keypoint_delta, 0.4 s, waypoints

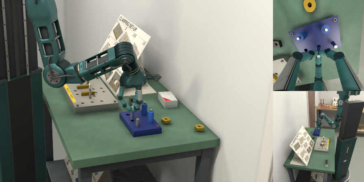R 10 708 1553, 1 100 0, -46 0 -89, 6, tips 0 -11 151, 10 6 151, -10 6 151. Base. Camera 787, 1 38 92, 100 -3 0

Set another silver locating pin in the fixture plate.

R432476566549490518550499508t500518489i477487484m522487484 B500500500
